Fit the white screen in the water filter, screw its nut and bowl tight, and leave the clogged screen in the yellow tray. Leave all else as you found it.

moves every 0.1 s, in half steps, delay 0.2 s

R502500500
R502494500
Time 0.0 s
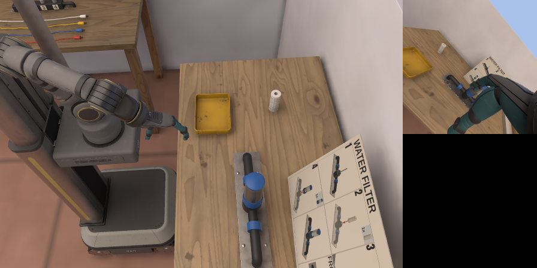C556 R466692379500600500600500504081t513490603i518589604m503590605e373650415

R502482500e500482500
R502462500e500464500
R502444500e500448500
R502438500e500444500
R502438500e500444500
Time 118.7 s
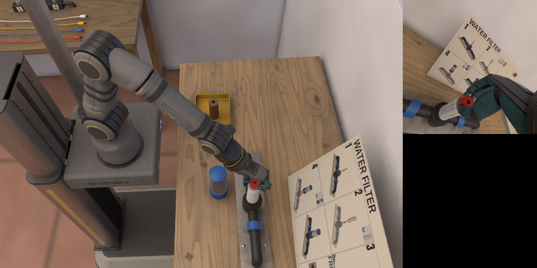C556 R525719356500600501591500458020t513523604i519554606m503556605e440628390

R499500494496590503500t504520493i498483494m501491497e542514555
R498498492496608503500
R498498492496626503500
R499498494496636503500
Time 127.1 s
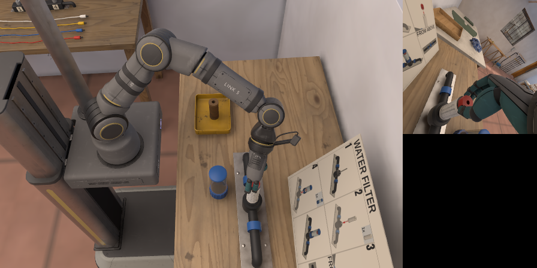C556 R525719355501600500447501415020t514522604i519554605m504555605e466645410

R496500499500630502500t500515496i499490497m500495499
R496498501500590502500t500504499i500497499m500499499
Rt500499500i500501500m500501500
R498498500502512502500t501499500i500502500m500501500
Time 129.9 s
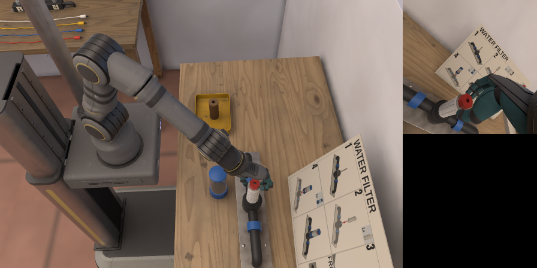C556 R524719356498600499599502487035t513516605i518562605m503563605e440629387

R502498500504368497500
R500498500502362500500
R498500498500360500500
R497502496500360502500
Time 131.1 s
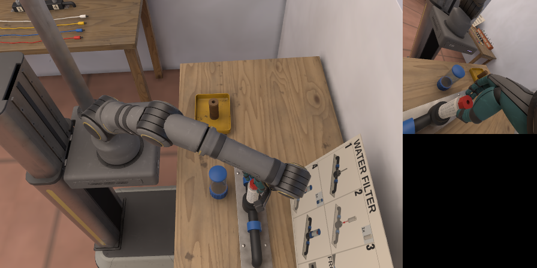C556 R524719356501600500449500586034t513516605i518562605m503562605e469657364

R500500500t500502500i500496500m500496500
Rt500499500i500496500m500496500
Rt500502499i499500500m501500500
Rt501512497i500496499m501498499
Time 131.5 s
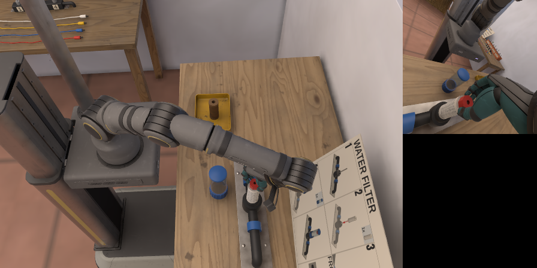C556 R524719356500600500433500574025t513520605i518557605m503557605e472660365

R500500500500512500500t502520494i500491497m500496498
R500500500500550500500t502523493i500488496m500493498
R498500500500594500500t502521493
R498498502500624500500t502521493
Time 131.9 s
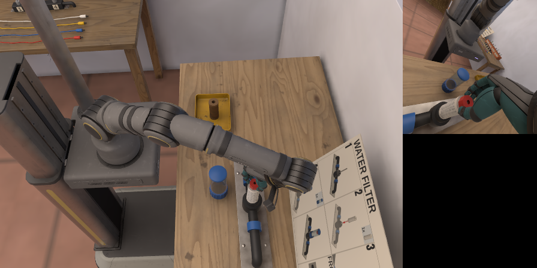C556 R524719355500600500435500576022t513522604i518556605m503557605e472660365

R500498502500638500500m500493497
R500498502502640500500
R502498502502642500500
R502498502500640500500
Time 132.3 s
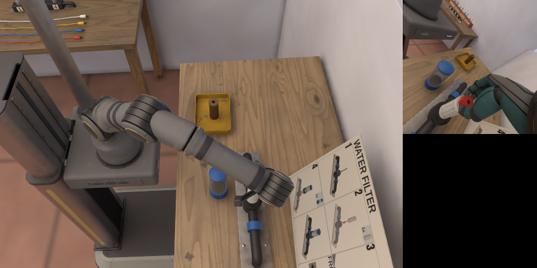C556 R524719356500600500489500599021t513523604i519556605m503557605e463651363

R502498502500640500500
R502498500500640498500
R502500500500638498500
R502500498500632498500
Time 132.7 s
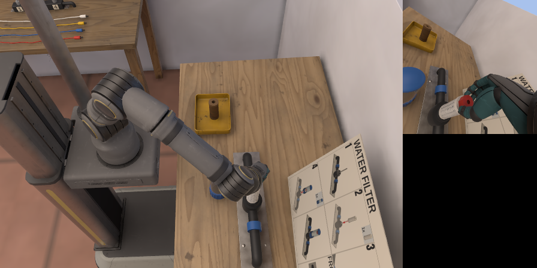C556 R524719356499600500573500568021t513523604i519556605m503556605e450637370

R502500498498624500500
R501500496500608500500
R501498496500588500500i498487496
R503498495500574498500
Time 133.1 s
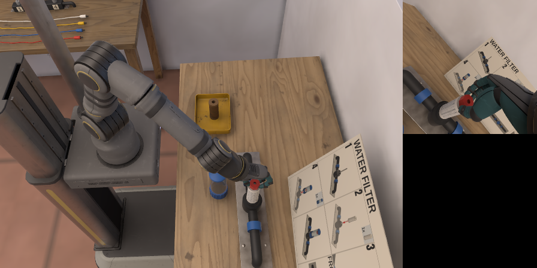C556 R524719356499600500600501498021t513524604i519557605m503557605e441630383

R504500497500566498500e513498552
R502500498500568500500
R501500496500578500500t499513496i499490497m501494498
R501500496498586500500t499514496i499489497
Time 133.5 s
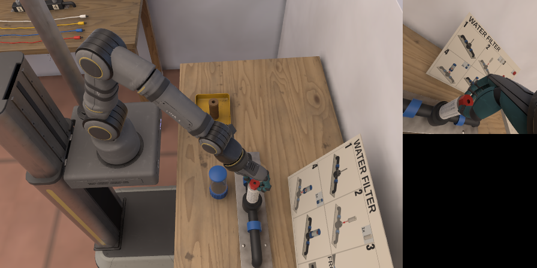C556 R525719356500600500591501460021t514524604i518557605m502557605e440628390

R501498494498598500500t500518494i499487496m501493498
R501498494498614500500t500519494
R499498494498630500500
R499498494498638500500e589570565
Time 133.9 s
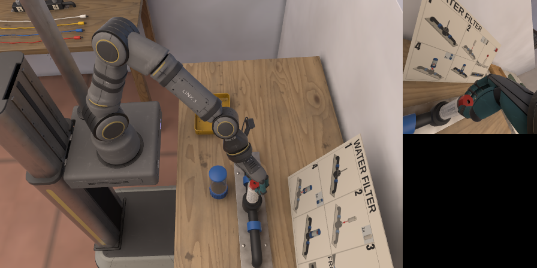C556 R525719356500600501557501418021t514523604i518557605m503557605e446630403

R497498495498640500500t499521493
R497498495500642502500
R495500497500624502500t500513496i500493498m501496498
R496500499500582502500t501502500i500499500m500499500
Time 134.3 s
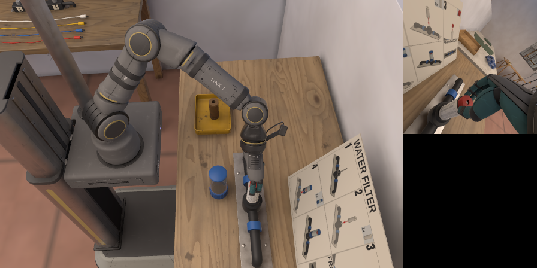C556 R525719355501600500481500402021t513522604i518555605m503556605e460641415

R496498499t501499500i500501500m500501500
Rt501499500i500502500m500502500
R500498498502500502500t501499500i500503500m500503500
Rt500499500i500503500m500503500
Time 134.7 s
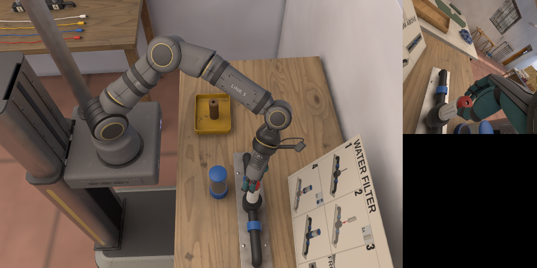C556 R525719355500600499439500420025t513519605i518557605m503557605e471651414

R500498500500480500500t500496499i500504500m500504500
R500498500500438500500
R500498500500396500500
R500500500500370500500t499500500i500501500m500501500
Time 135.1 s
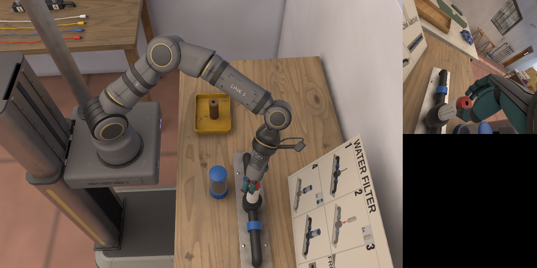C556 R525719355500600500441500419030t513517605i518560605m503560605e471651413

R500500502500360500500
R501502504500358500500
R501502504500364500500i500501500
R501502504502382500500
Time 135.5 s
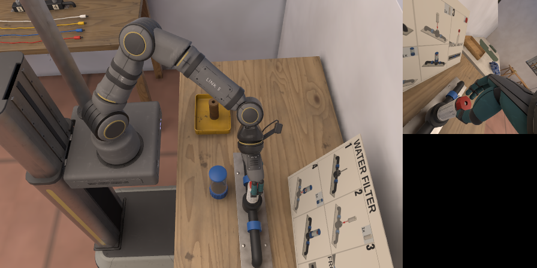C556 R525718355500600500503500400034t513516604i518562605m503562605e458639414

R500500502502400500500
R500498500502414500500
R500496498500422498500
R499496496500428498500
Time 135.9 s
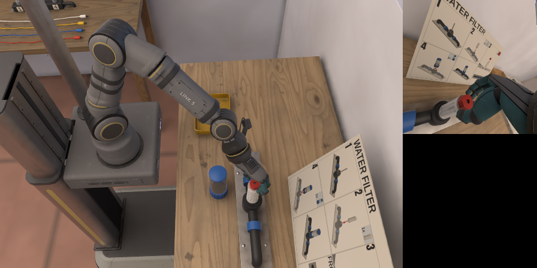C556 R525719356499600501573501432034t513516604i518563605m503562605e445630401

R499496496500432498500
R502496498500432500500
R502496500502420500500
R504496501502402500500
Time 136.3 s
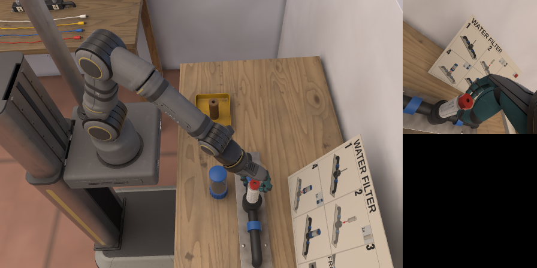C556 R524719356499600499595501468034t513516604i518563605m503562605e440628390

R504498501504382497500
R504498499504370497500
R502498498504362497500
R500498498502358500500
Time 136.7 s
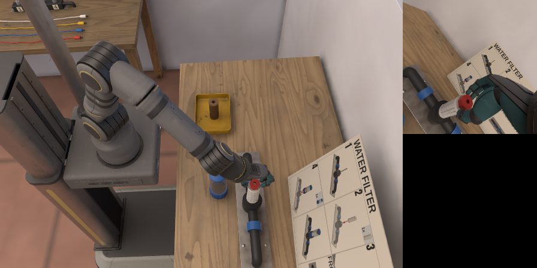C556 R524719356499600499597501526034t513516604i518563605m503562605e442630383

R498500498502358502500
R498502498502358502500
R497502496502358502500
R497502496500358502500
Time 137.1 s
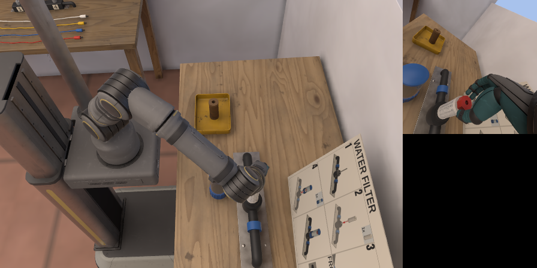C556 R525718356501600499556501583034t513516604i518563605m503562605e453638371

R498502498498360502500
R500502498498360502500
R500502498498360502500
R500502498498358502500
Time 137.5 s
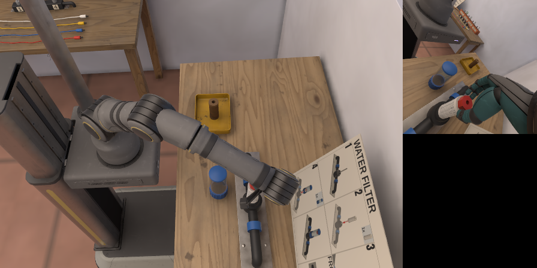C556 R524719356501600500466500594034t513516604i518563605m503562605e465652365

R500502500498380502500t500505500i500496500m500496500
R500500500498424502500
R500500500m500496500
Rt500499500i500497500m500496500
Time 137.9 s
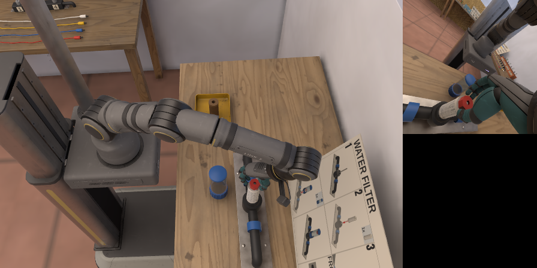C556 R524719355501600501410501544030t513518604i518561605m503560605e475661369

Ri500497500m500496500
Ri500497500m500496500
Ri500497500m500496500
Ri500497500m500501500
R500500500500516500500i500497500
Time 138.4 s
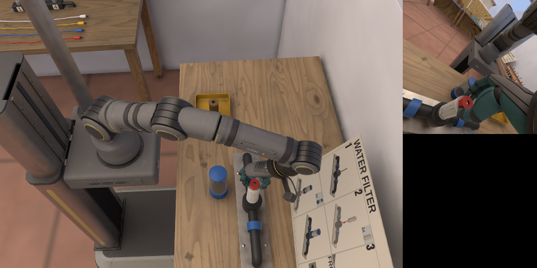C556 R524719355500600500407500537025t513518604i518556605m503555605e476661371

R500500500500550500500t500501500i500501500m500499500
R500500500500584500500t501508499i500497499m500496499
R500500500500604500500t501513497i499494498m500494498
R500498502500612500500t501510498
R502498502502614500500t501511498i499493498m501494498e446452468
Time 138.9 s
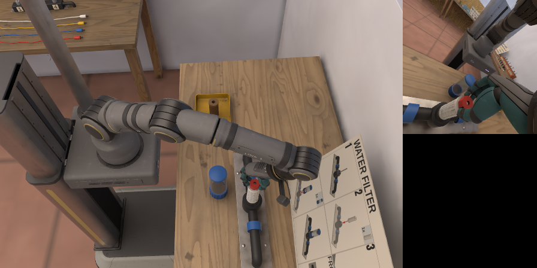C556 R524719355500600500418500557024t513519604i518555605m503556606e474661368

R502498502502612500500t501512497i500492498m501493498
R502498500502608500500t502515496i500490497m501492497
R502498500500602500500t503517495i499489497m500491497
R502498500500592500500t505519494i498489496m500490496
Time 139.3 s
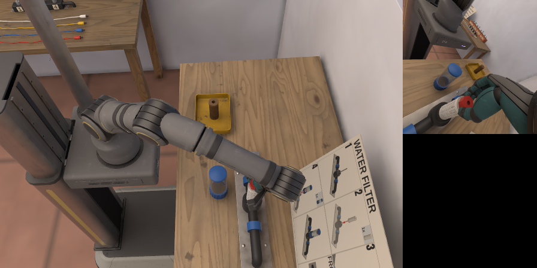C556 R524719356500600500469500595022t512521604i518554605m504556606e466654363

R502498500500582498500i498488496
R502498500500572498500t509519495
R502498498500558498500
hold
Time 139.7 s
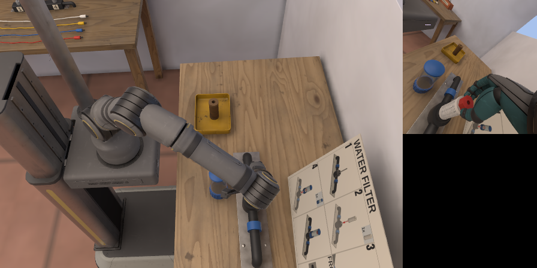C556 R524719356499600500524500597020t507522604i518554605m503555605e457645365

R502498498500516500500t512519494
hold
Rt514519494
hold
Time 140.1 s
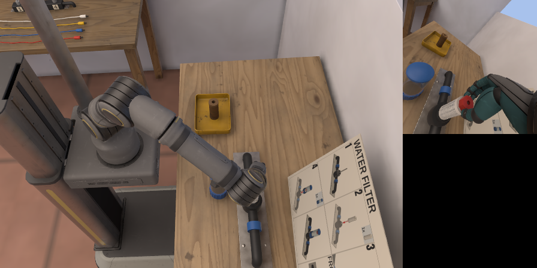C556 R524719356500600500547500588020t506522604i519553605m504555605e453640367

Rt509511498i499494498m500495498
R502498498500498500500t501501500i500499500m500499500
R502498498500496500500t500499500i500501500m500501500
Rt500498500i500501500m500501500
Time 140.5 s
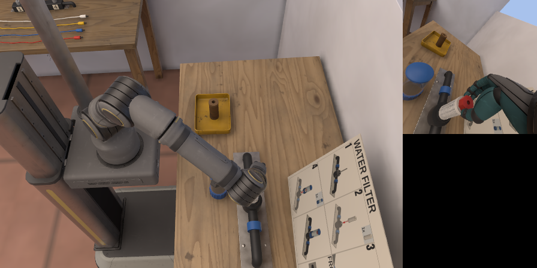C556 R524719356500600500547500588020t506522604i519553605m504555605e453640367

R500500498500494498500t500498500i500502500m500502500
R500500498500494500500t500497500i500502500m500502500
R500492500t502493501i499508500m500508500
R500472500t505488501i499516500m500512500
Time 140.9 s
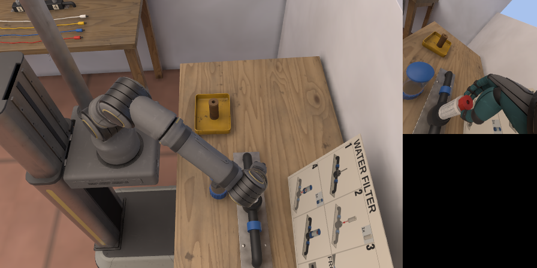C556 R524719356500600500545500589025t506520604i519556605m504558606e454641367

R489456506498504500500t505485501i499519500m500516500
R463452520498512500500t504483500i499518500m500517499
R432472537500520500500t503488500
R406500550500528500500
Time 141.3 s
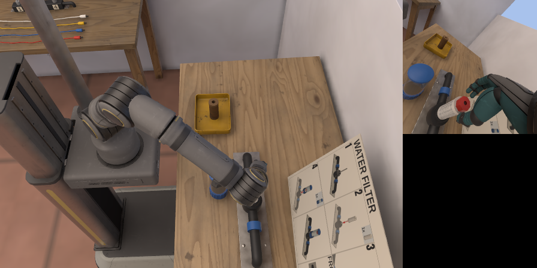C556 R524716356500600500544500590049t510509605i518571606m503569606e453640368

R395526554500530500500i500501500
R393540555500530500500
R411548545502524502500
R441552529502516502500
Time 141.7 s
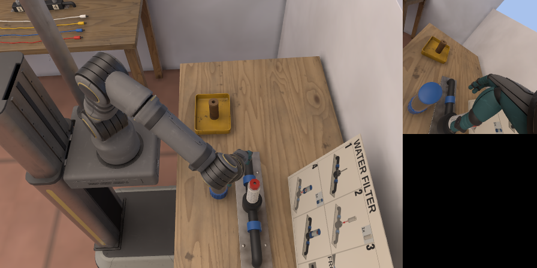C556 R513713362500600500554500584072t512497605i518582605m503581605e440630378

R472546514500508502500
R491530506
hold
hold
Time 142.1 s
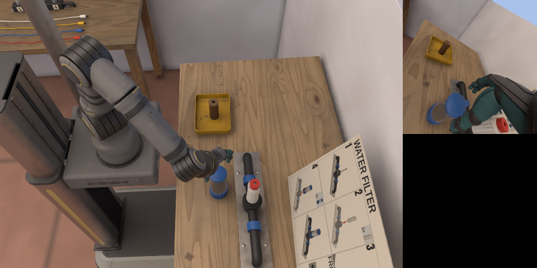C556 R499721369501600500565500576072t512497605i518582606m503581605e434628384

hold
hold
hold
R506516501
R509534504t500502500i500498500m500497501
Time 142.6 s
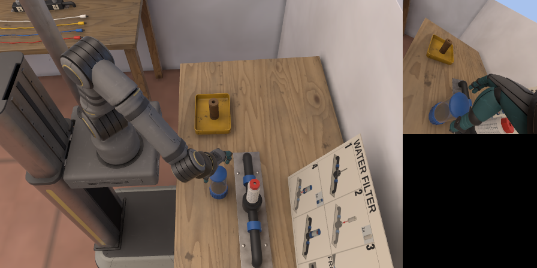C556 R498724370500600500566500575072t512497605i518582606m503581605e434628384

R509548504t500504500i500496500m500494501
R505550505i500496500m500495500
R502534502t500504500i500496500m500495500
R500518500t500504500i500496500m500495500
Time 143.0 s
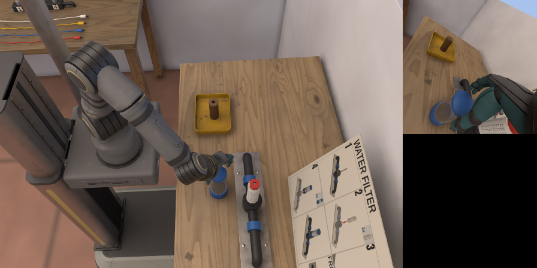C556 R499729370500600500566500575066t513500605i518579606m503577606e437629382

Ri500496500m500495500
Rt500503500i500496500m500495500
Rt500504500i500496500m500495500
Ri500496500m500495500
